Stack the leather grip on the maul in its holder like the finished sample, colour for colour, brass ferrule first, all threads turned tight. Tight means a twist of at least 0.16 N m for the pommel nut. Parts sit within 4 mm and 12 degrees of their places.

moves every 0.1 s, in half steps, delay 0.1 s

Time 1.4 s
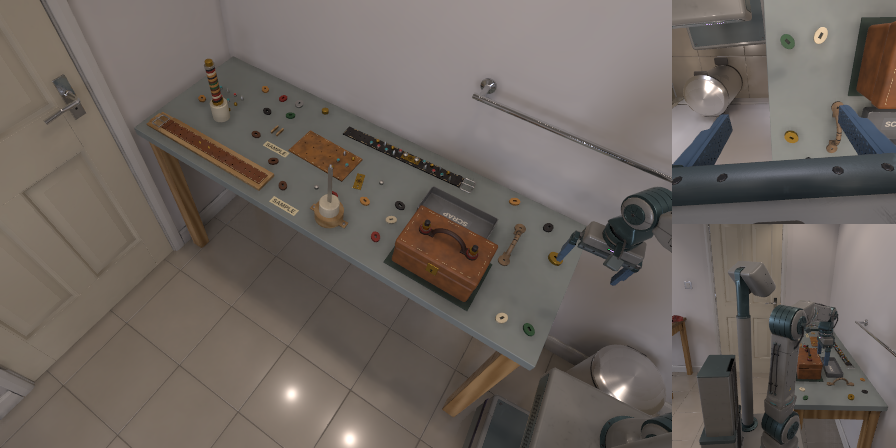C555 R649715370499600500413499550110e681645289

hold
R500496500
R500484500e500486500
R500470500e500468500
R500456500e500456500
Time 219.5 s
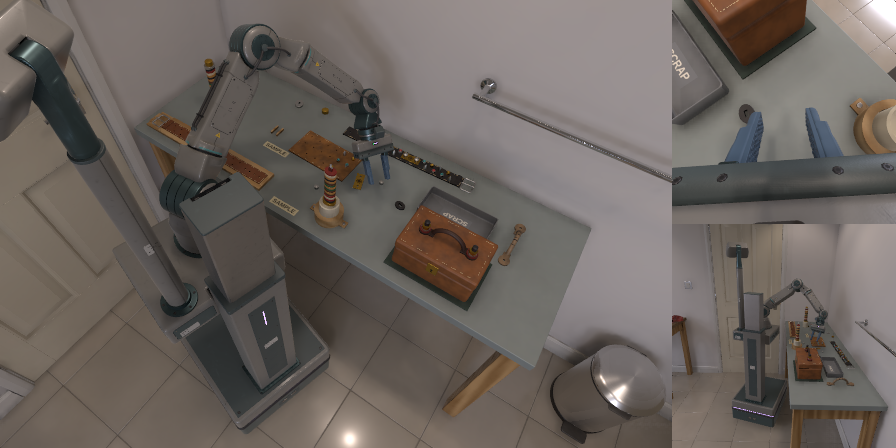C555 R542753463525578443409500459043e457652480

R558560514500464500500
R553552512500466500500
R539540510500474500500
R526524505501484498500
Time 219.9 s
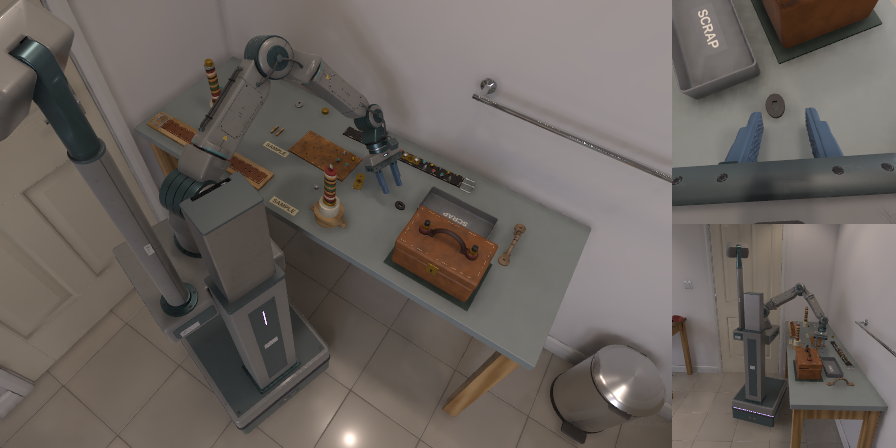C555 R554764465538579452422499438043e464660482

R512512503
hold
R500500500502500501500
hold
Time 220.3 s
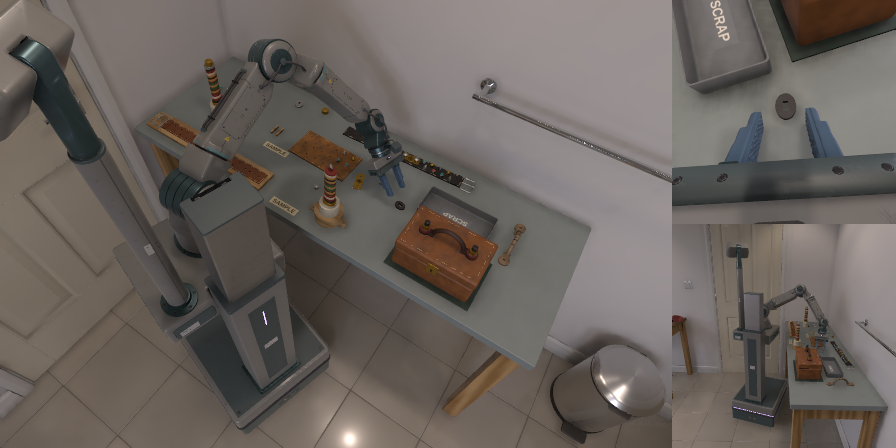C555 R556767466541578453425500434043e466663482

hold
R509518488
R519534476
R525546469
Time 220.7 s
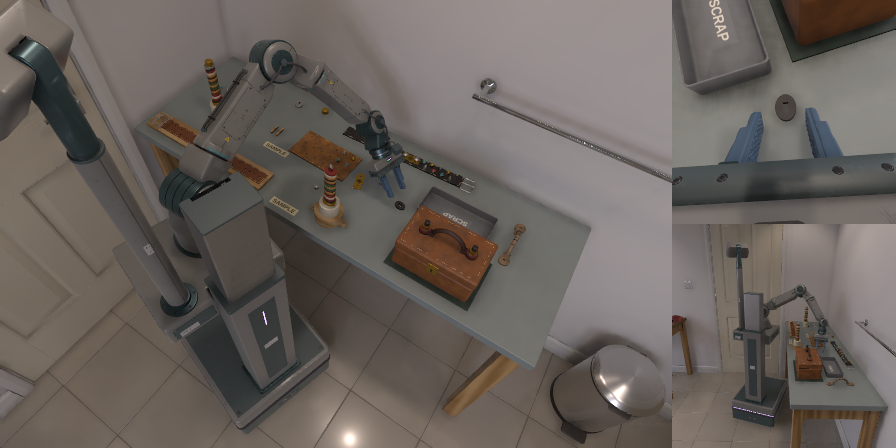C555 R557769464541579454425500434043e467663482

R523544475
R515536481
R507526489
hold
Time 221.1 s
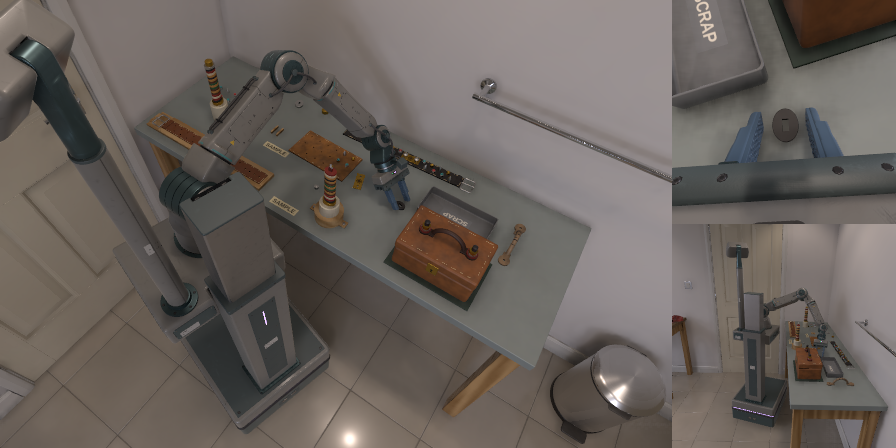C555 R561777459541579454425500434043e473670482

R500504500
hold
R500502500500500500478
hold
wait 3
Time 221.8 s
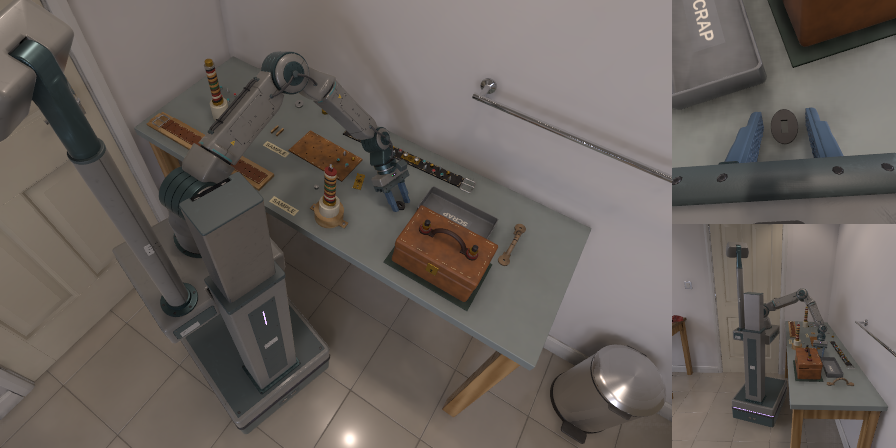C555 R561778459541579454425500434043e473671482

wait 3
R500502500500500500492
hold
hold
R497478505500500500490
R490452508
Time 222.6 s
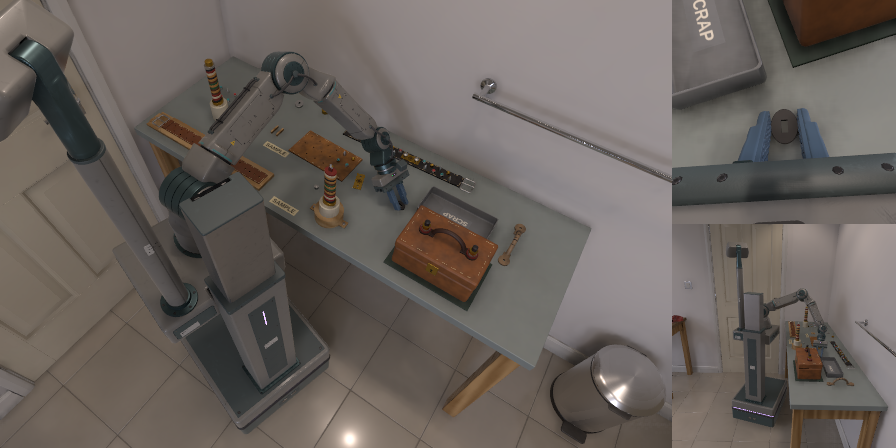C555 R561778459541579454425500434026e473671482

R478430504500498500500
R464424496500496500500
R451418491499492502500
R441416482499492502500
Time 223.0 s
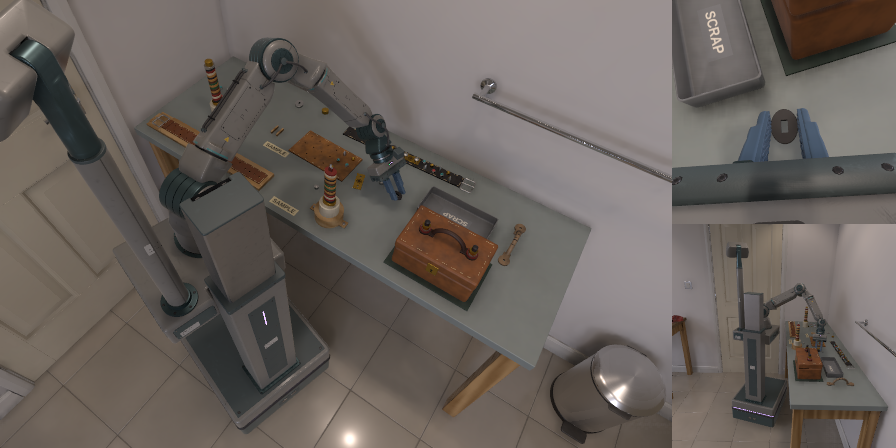C555 R556764460542579455426501432026e467661480

R435416478500490500500
R435416478500492500500e423424469
R435416480498492499500e422426460
R435418478498490501500e425428447
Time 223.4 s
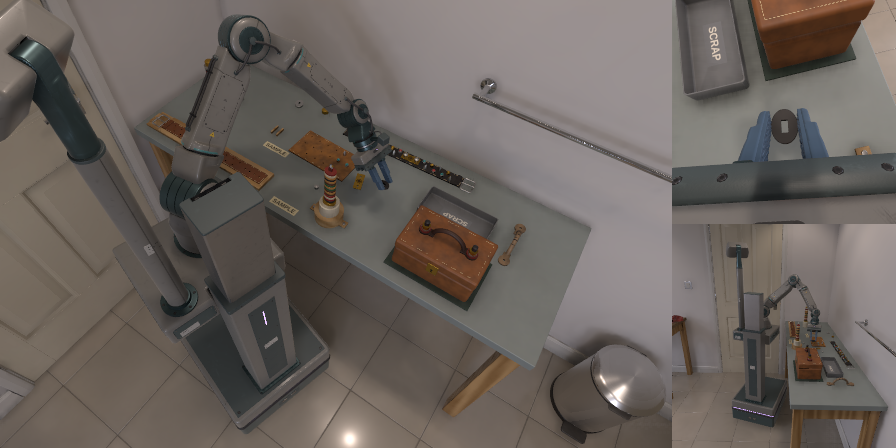C555 R543746456545579458431501427026e453643473

R434420476499490502500
R430422477500490500500
R426426476500490500500
R424432475500490500500
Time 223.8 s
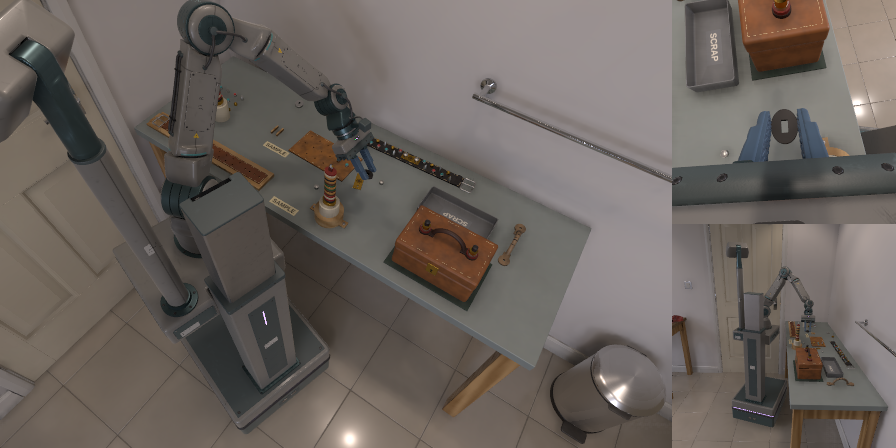C555 R529730452548579462437501422026e437628460

R426440474499490502500
R430448477499490502500
R446462483498492499500
R466474489498494499500
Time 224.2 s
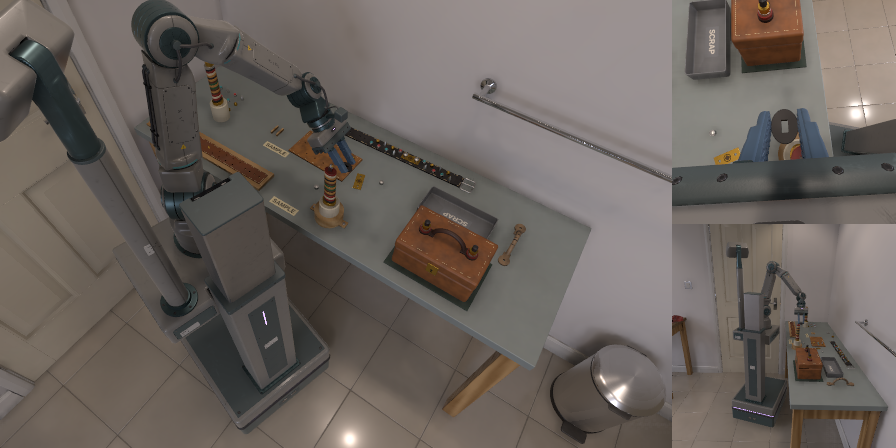C555 R514718447551579466443501418026e425617435

R485486496
R494494498
hold
hold
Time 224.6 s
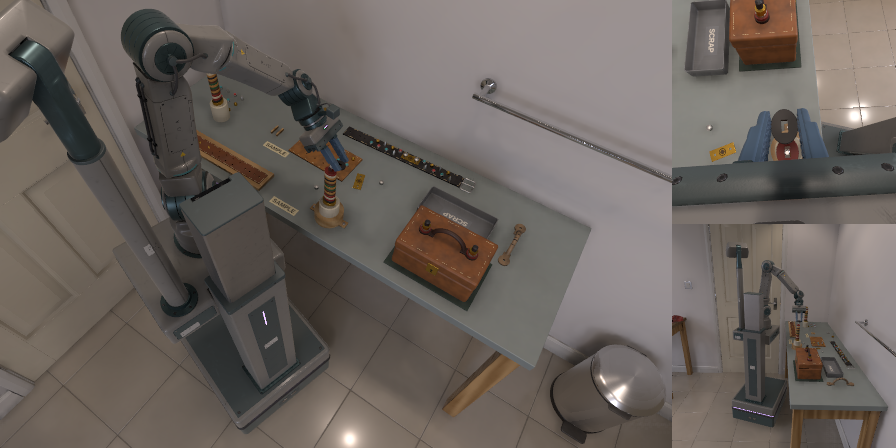C555 R510715445552579466445500417026e425615423

R490504508
R477506515
R472508517
R480506513
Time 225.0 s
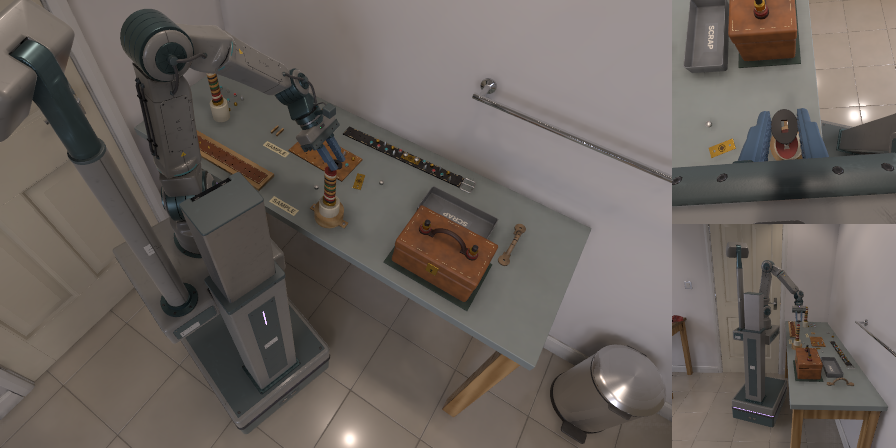C555 R507716447552579466445500417026e425615423

R487504509500502500500
R492504506
R495506503
R498510501
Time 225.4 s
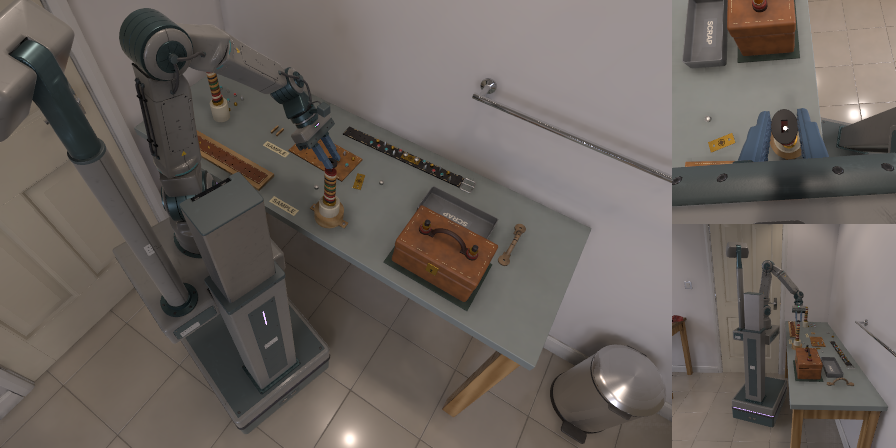C555 R505717449551578465444500417026e424615423

R500512500
R500512500
hold
hold
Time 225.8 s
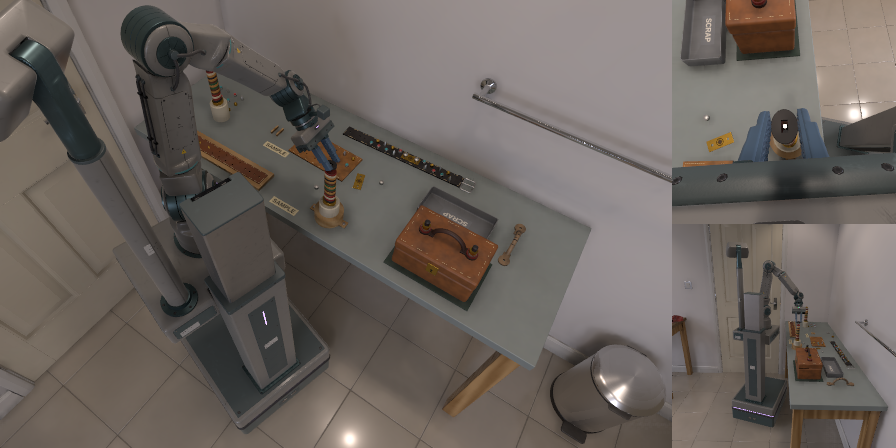C555 R505719449551578465444500417026e424615426

hold
R500510500
R500518500
R500522500
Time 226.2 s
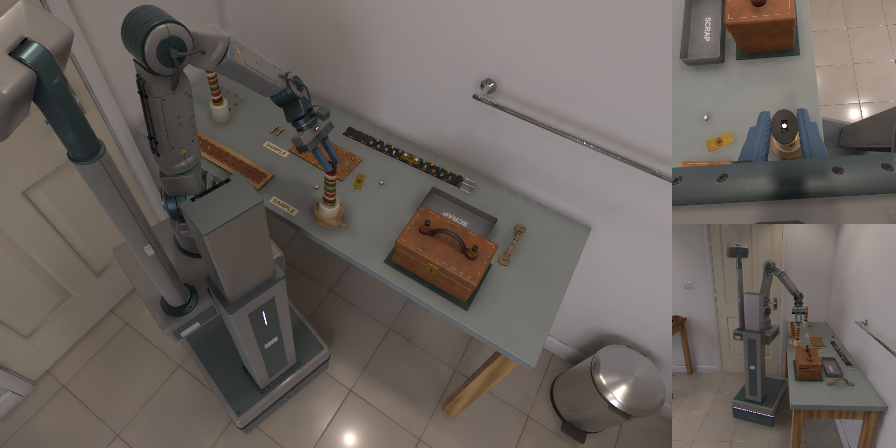C555 R505721449551579465444500417026e424616427

R500520500
hold
R500504500502500501516
hold
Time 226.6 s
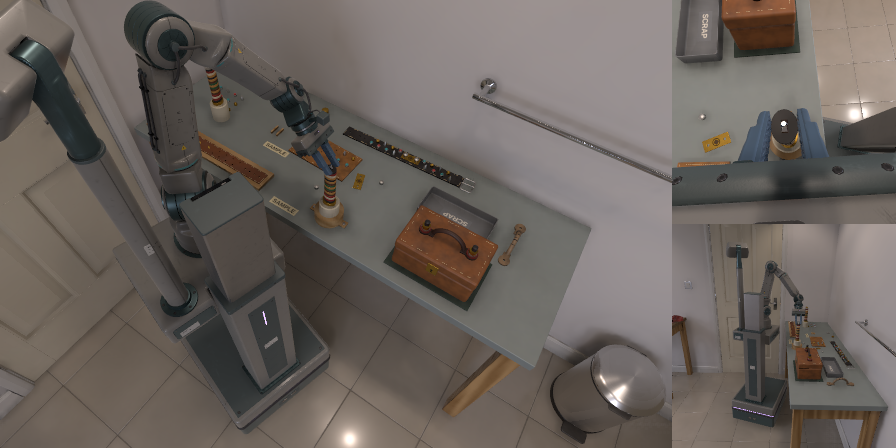C555 R505724449551578465444500417027e423616432

hold
R500500500
R498496501
R487480509
R473462522500500500513
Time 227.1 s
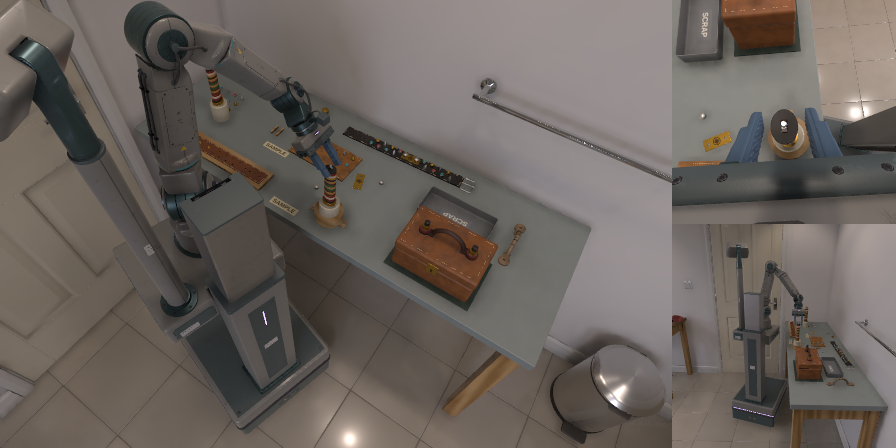C555 R505724449551579466444500417042e423616432

R462456541500498500500
R458468563498496499500
R464498586498492499500
R471526600500490500500
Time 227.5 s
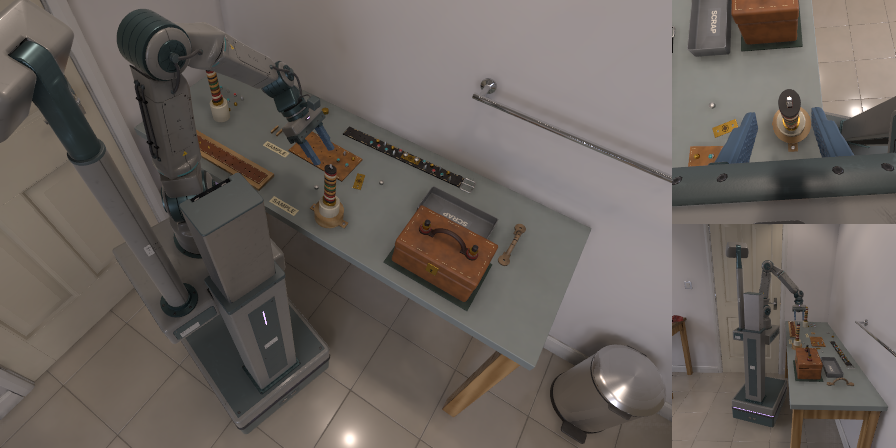C555 R498716457552579467445500416055e423615424

R475542607500490500500
R475544607500490500500
R475544607500490500500
R476544605502488501500
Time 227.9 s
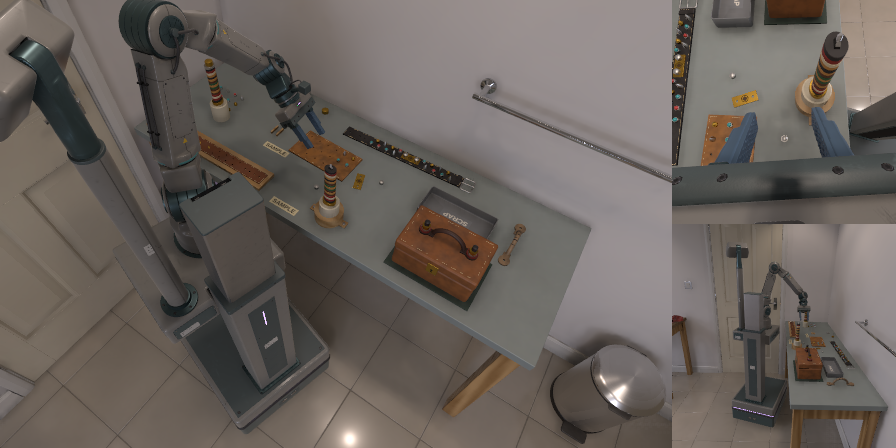C555 R492723478554578470451500413055e417620445

R476544605502488501500
R476542605500488500500
R476544605500490500500
R476544605500490500500
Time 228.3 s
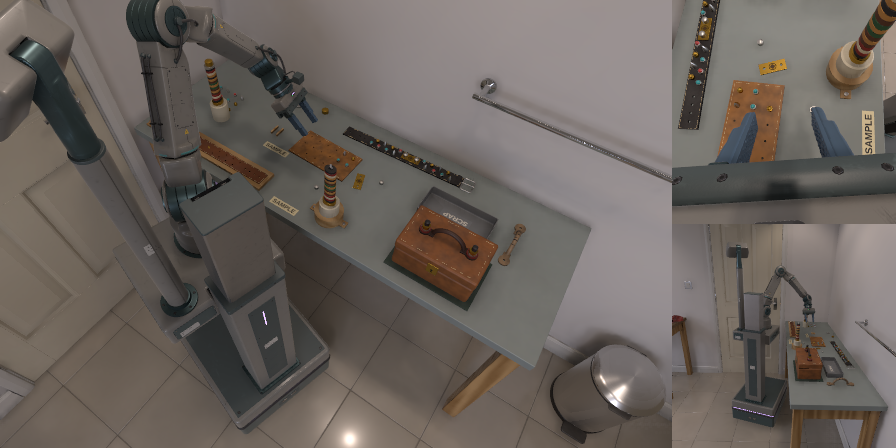C555 R487732500556579474458500409055e413628463

R476544605502490501500
R475542607502488499500
R475542607502488499500
R475544607500488500500
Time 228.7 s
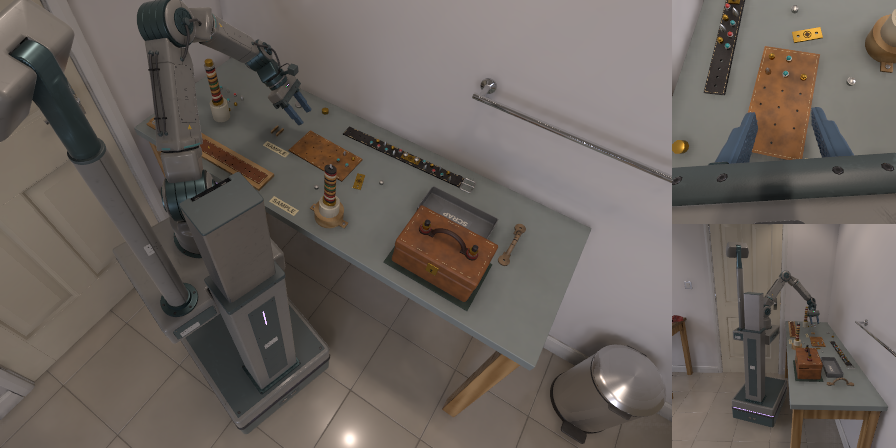C555 R482742522558579478465500406055e411639478

R476544605500488500500
R475544607500488500500
R475544607502490501500
R475544607502490501500
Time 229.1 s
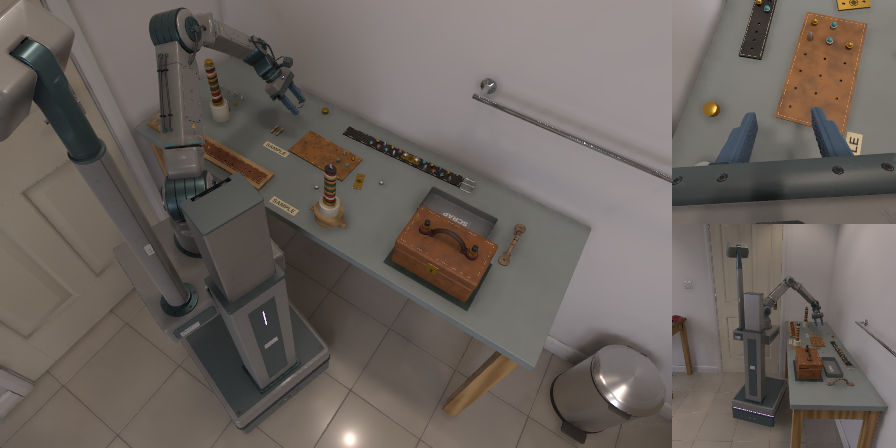C555 R477751544559579482472499404055e410653490

R473544607500488500500
R474544605501488498500
R475542601501488498500
R480538590502490501500
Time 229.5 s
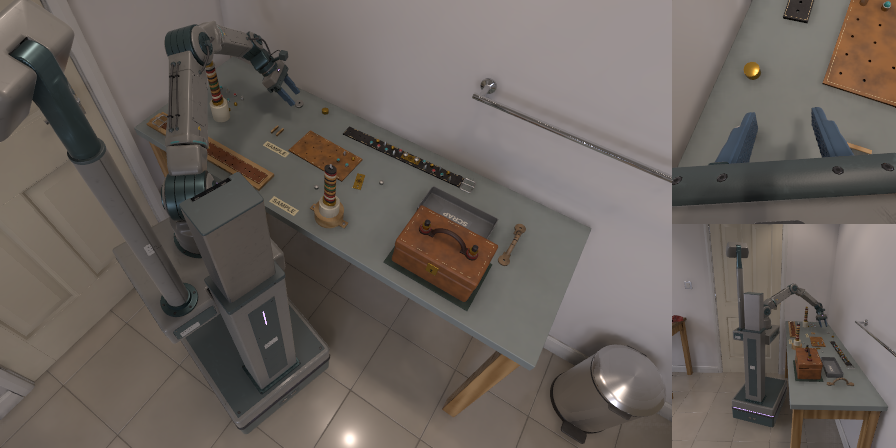C555 R472760566560579487479499402055e412670501

R484528568502492501500
R490518545
R494508523
hold
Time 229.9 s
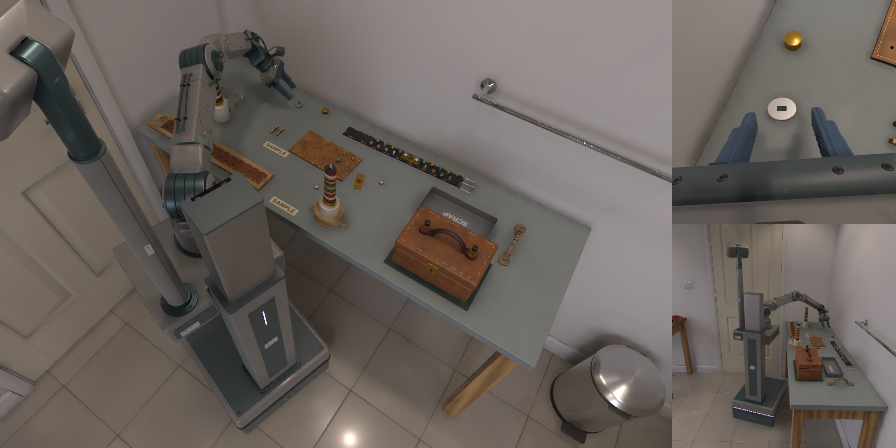C555 R468766581561579490484500401055e414686507

hold
hold
R516516496
R529534491500498500500
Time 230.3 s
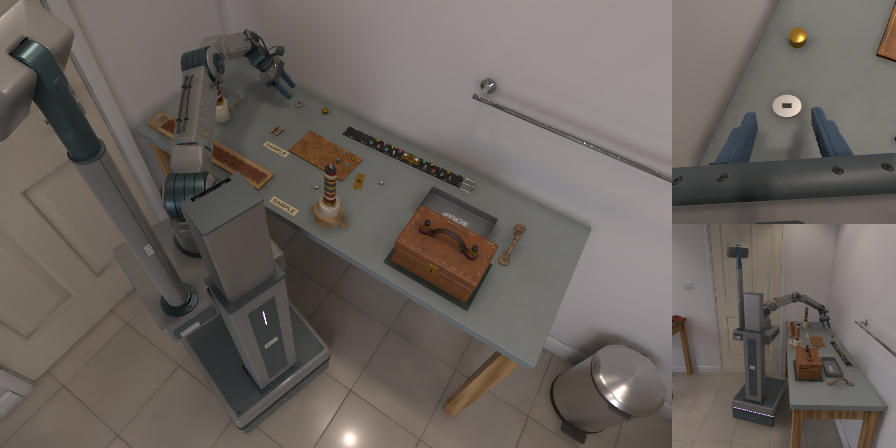C555 R468766581561579490484500401055e415687507

R538546490
R533542492
R522534494
R513526497
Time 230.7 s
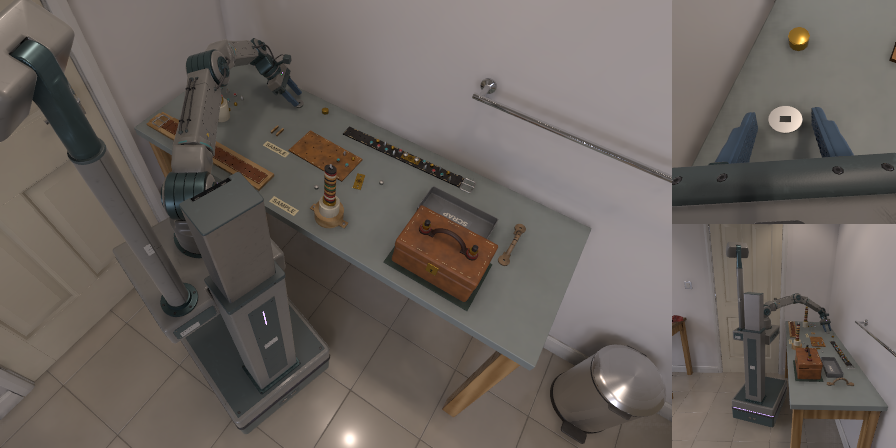C555 R475774580561579491485500401055e418691508

R504514499
hold
hold
hold
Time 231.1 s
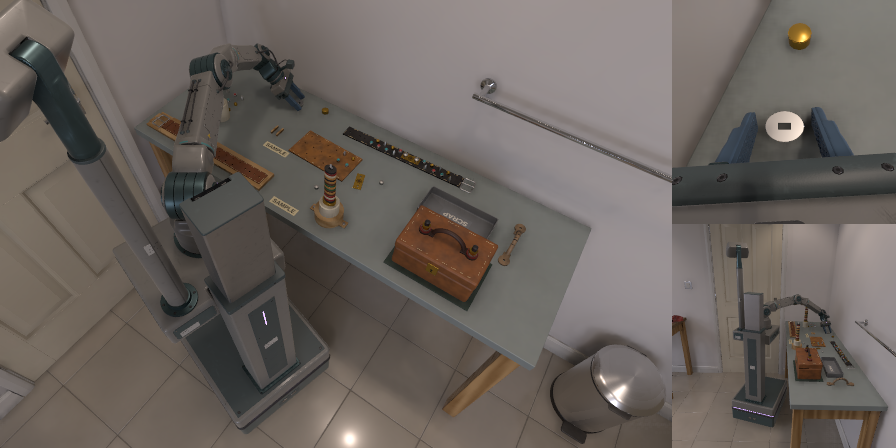C555 R476778579561579491485500401055e419693508

R498500499500500500478
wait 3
R500500500500500500492
hold
hold
R494474500500500500490
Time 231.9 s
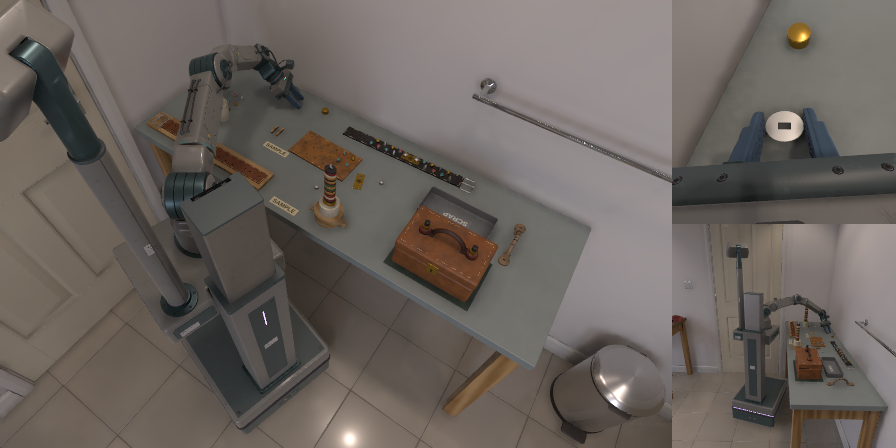C555 R476778579561579491485500401039e419693508

R489448495500502500500
R493432471500512500500
R506438441500524500500
R516446419500534500500e489434480
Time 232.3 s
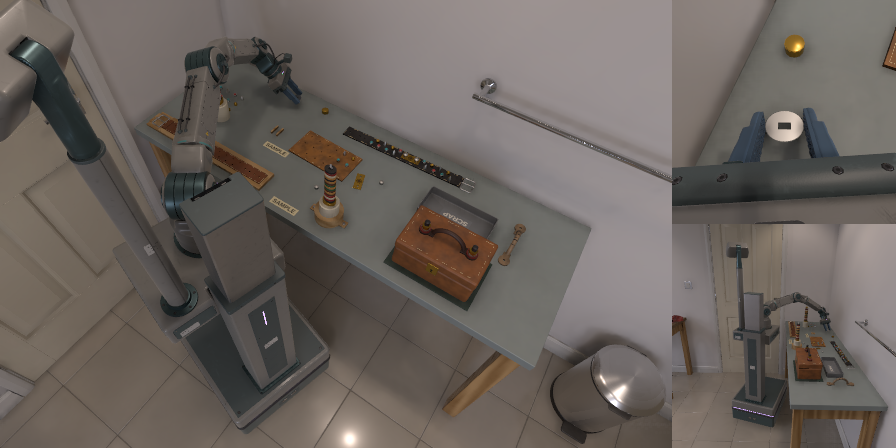C555 R475769577561579489482500402038e417686507

R519452406500538500500
R519458399500540500500
R521458400500542500500
R523458400498542499500
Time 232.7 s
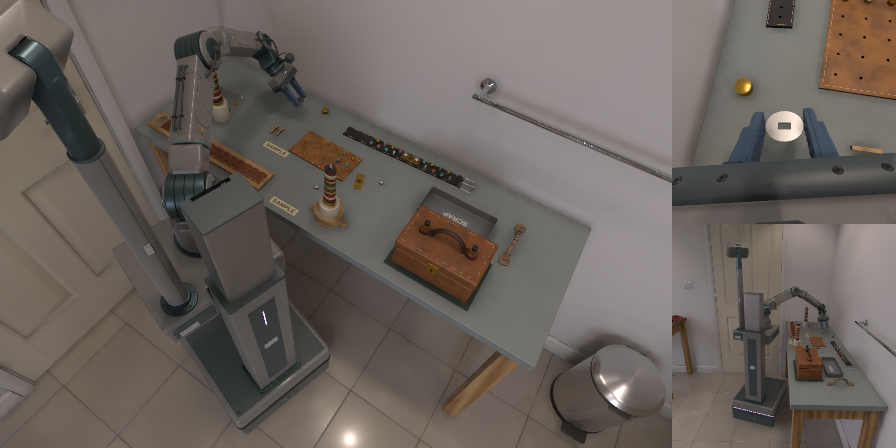C555 R478760559556579475459501409038e415672502

R520458402498540499500
R520458402500540500500
R518458401500540500500
R518458401500540500500
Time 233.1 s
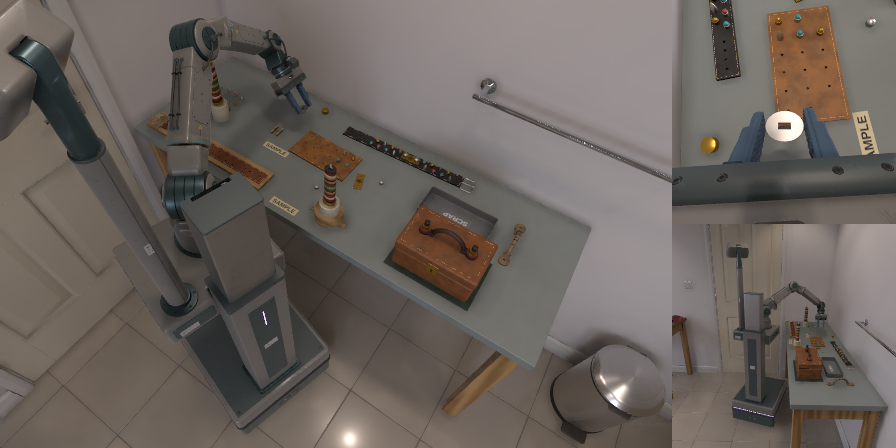C555 R482751539547579460435500424038e417660496

R518458403500540500500
R518458403500540500500
R518458403500540500500
R516458403500540500500
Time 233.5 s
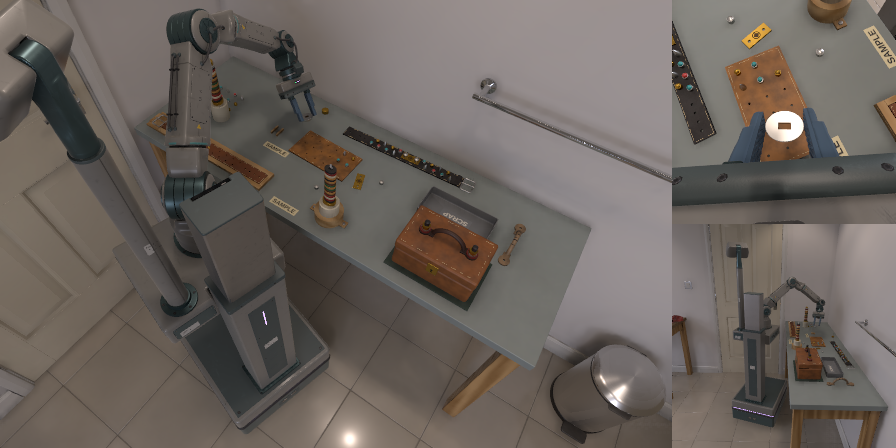C555 R485743519534579449416501445038e420650489

R515458405498540499500
R515460405498540501500
R517460407499540502500
R517458407500540500500
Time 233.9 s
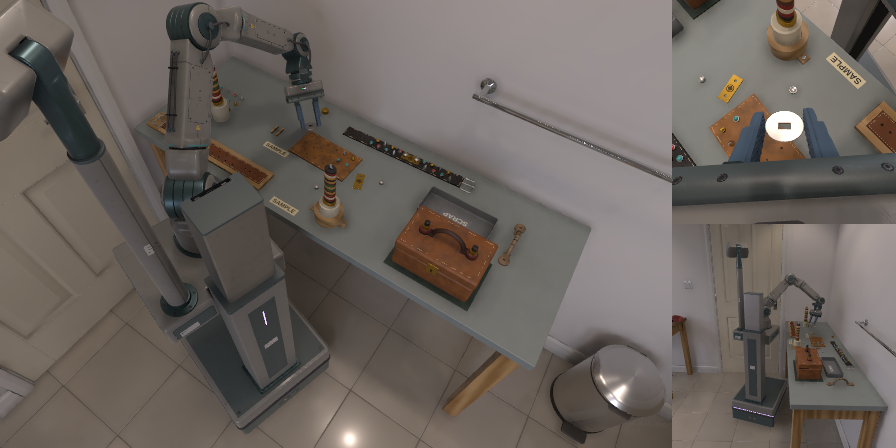C555 R489734500518579441404500471038e424642481

R515458407500540500500
R515458407500538500500
R517458407500538500500e518474463
R516458409500540500500
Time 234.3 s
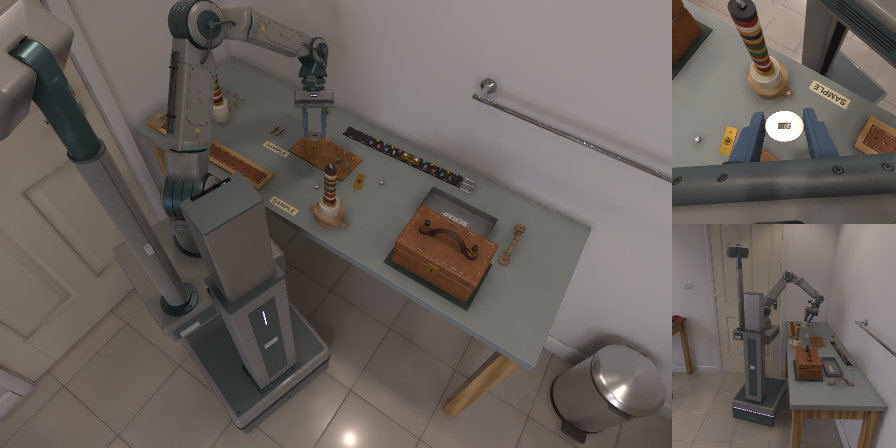C555 R492726480501579439400500499038e429635472

R516460411498540499500
R516462409498540499500
R516468409500538500500
R515480415500536500500
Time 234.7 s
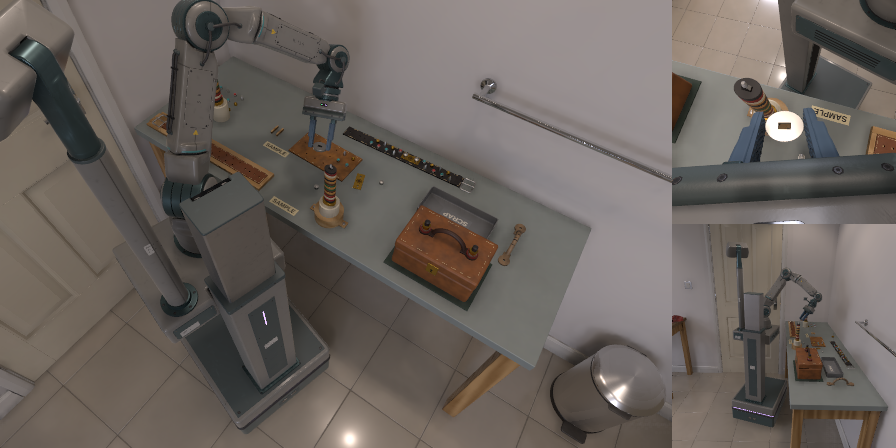C555 R495718462484579441404500527038e433630465

R513492421500534500500
R510498439500528500500
R507500458500518500500
R503500480498508499500
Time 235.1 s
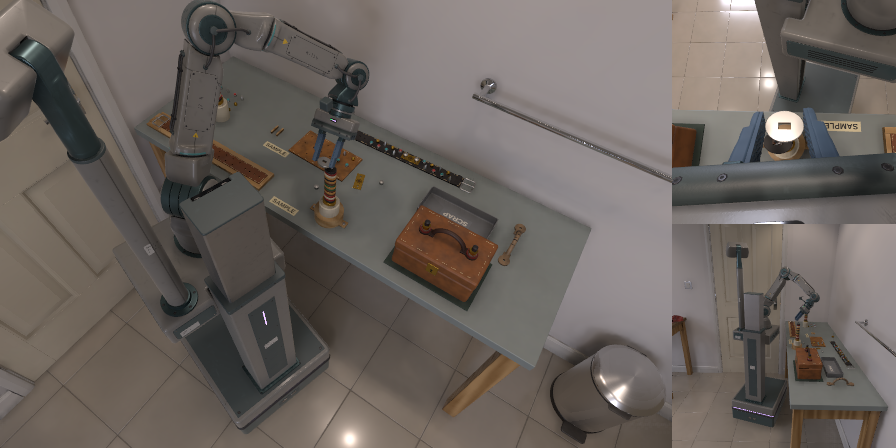C555 R498715446470579447413500549038e439629460

hold
hold
R507502512
R515506523500498500500
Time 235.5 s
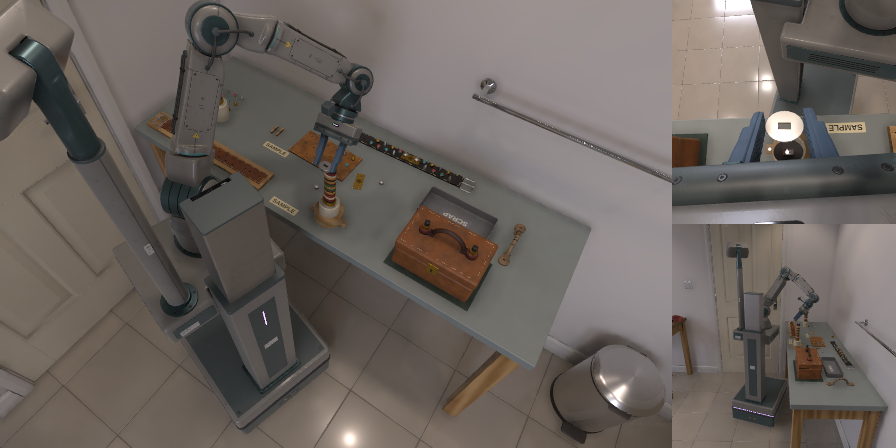C555 R499715443468579447415501552038e440629460

R517508528
R513506522
R508504515
R504502507502498501500
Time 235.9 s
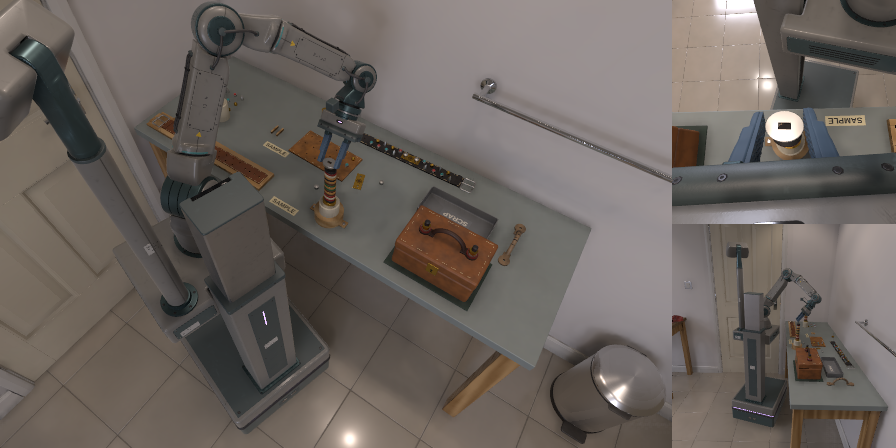C555 R501716448468579447414500552038e442631463

R503506505
R502508501
R500512500
R500512500
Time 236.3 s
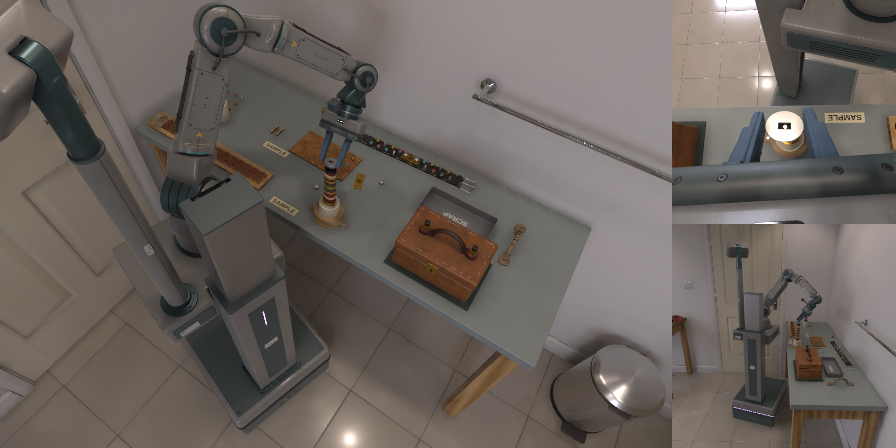C555 R502718449469579447414500551038e443632464

hold
hold
hold
R498504499
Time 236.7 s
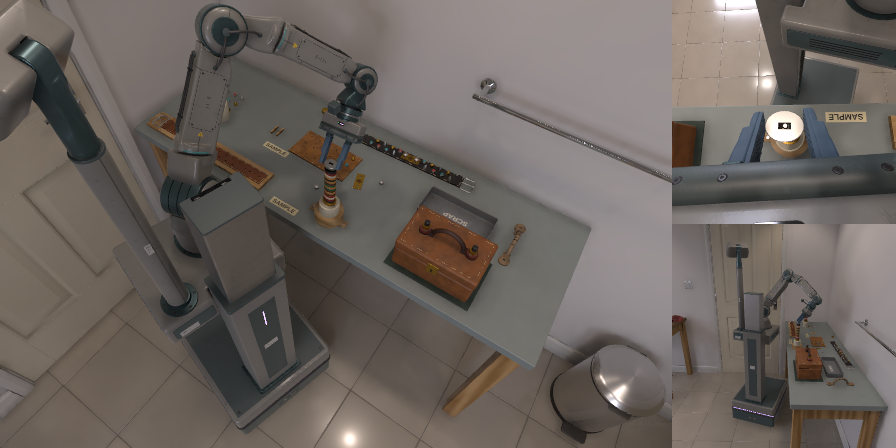C555 R502719449469579447414500551038e443633465

R500510500
R500514500
R500512500
hold
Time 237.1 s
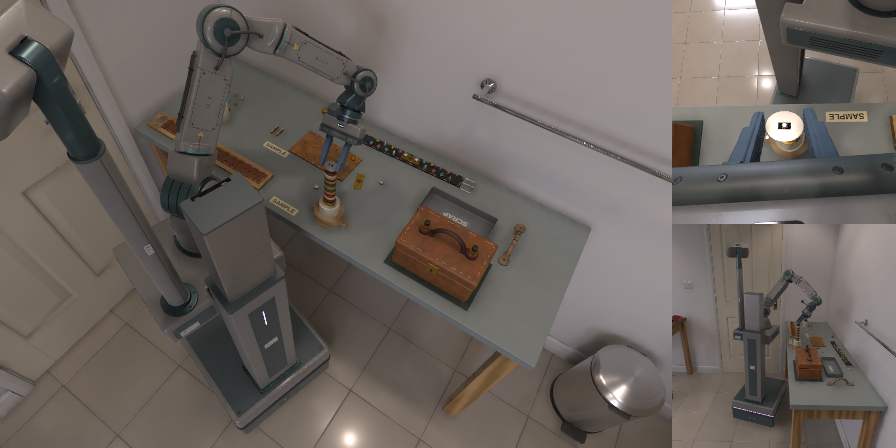C555 R502721449468579447414500551038e443633466

R500502500498500499516
hold
R500500500500500500500
hold
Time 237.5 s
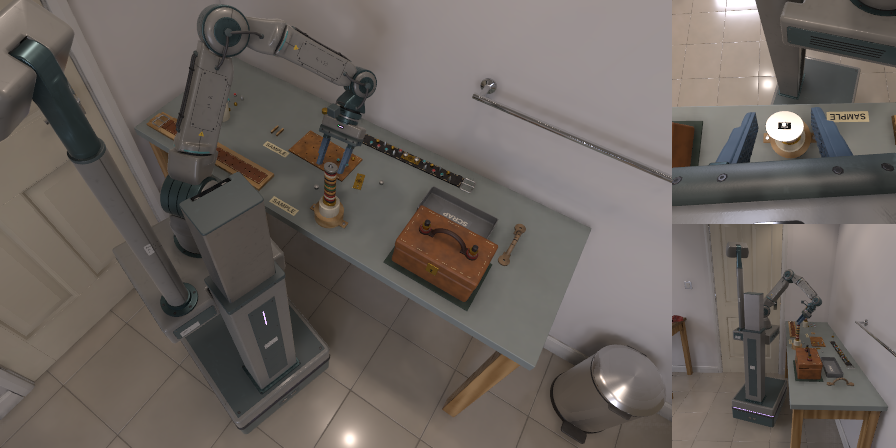C555 R502722449469579447414500551054e444634466

R501496502
R508480515
R515462529500500500490
R519458551502494499500
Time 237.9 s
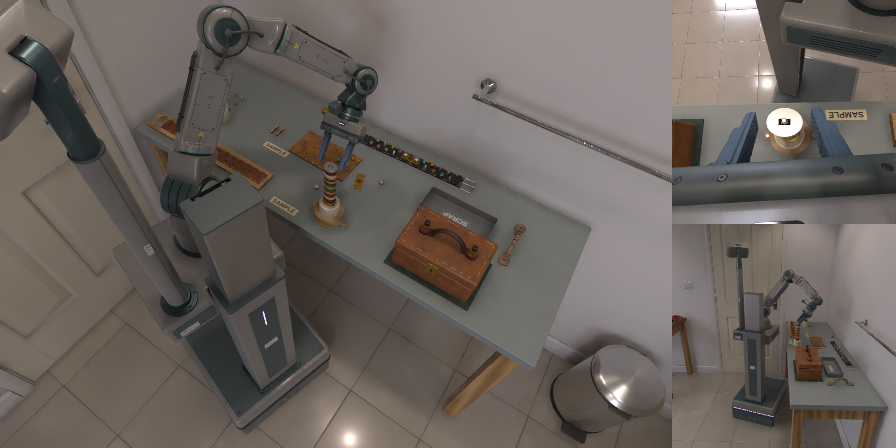C555 R503719451469579447414500551054e444634466

R518468571505488497500
R511500590510478494500
R502532598514472493500
R495550602516468494500e479518532
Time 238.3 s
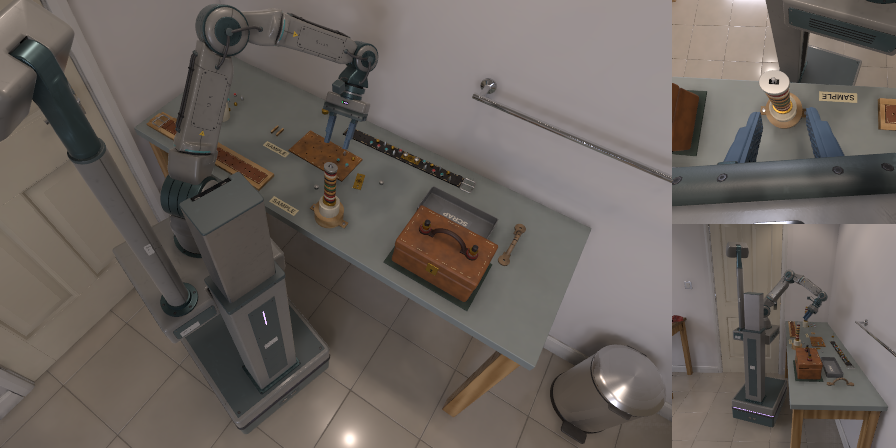C555 R506716466477582448409500541044e443635468

R495552602516466494500
R497552605518466496500
R497550605518466496500
R497550605519466497500
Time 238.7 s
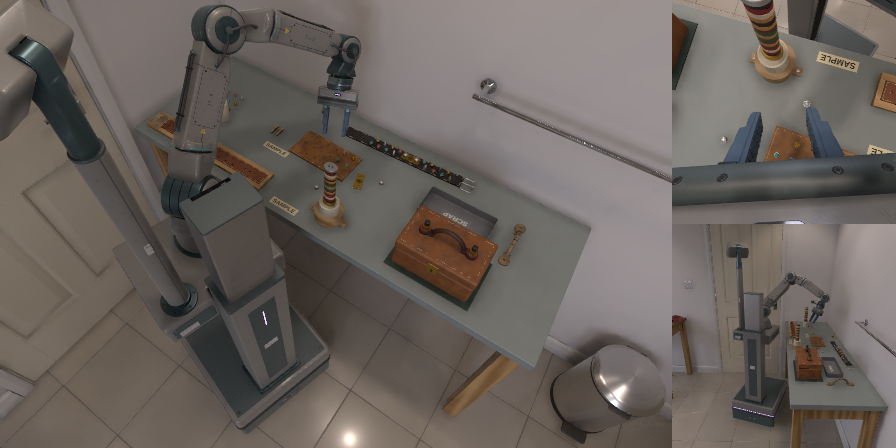C555 R505726487491588454402500519044e439639474

R492550606519466499500
R492550606518466501500
R494550606518466501500
R494550606518468501500
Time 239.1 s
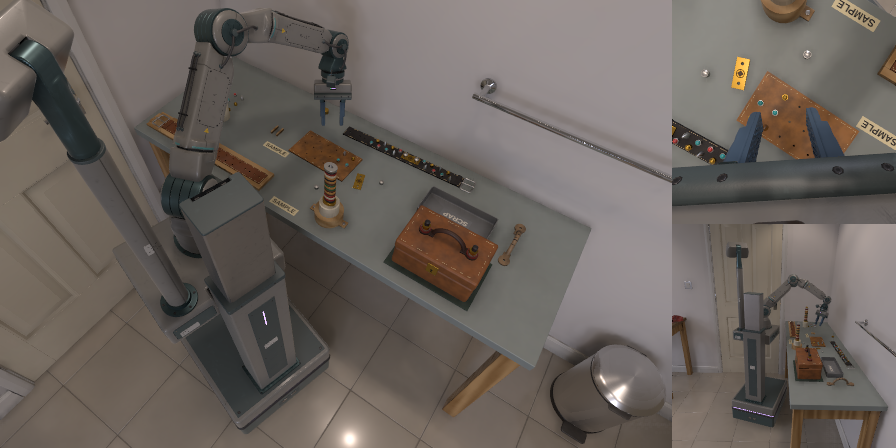C555 R504737509501594465400499495044e439644480

R492550606518468503500
R492550606518466503500
R492550606517466505500
R490548605517466507500
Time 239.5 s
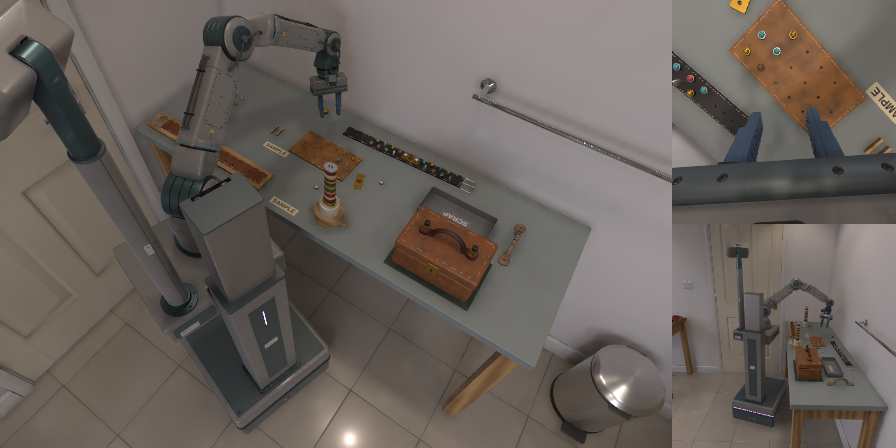C555 R503747531507597478404500471044e441652487

R490550607517466507500
R490550607517466507500
R488550605516468509500
R490546597514470510500
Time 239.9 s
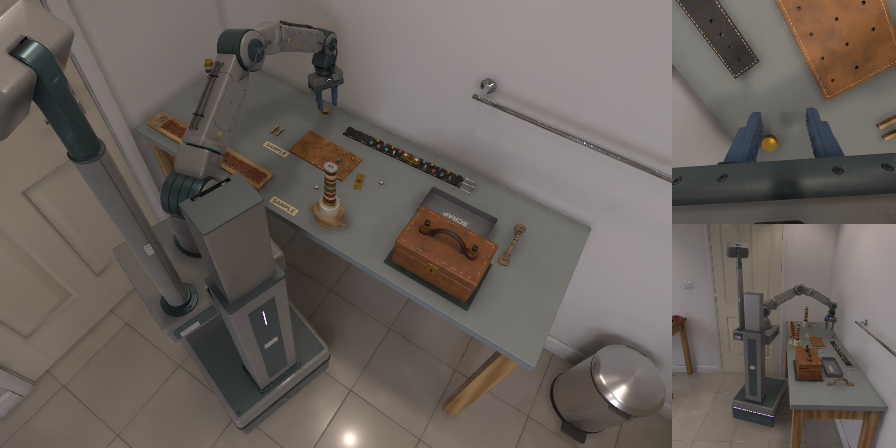C555 R500757553505599491414500449044e446664493

R491542587512472509500
R492532566511478507500
R495520542507486504500
R499508520
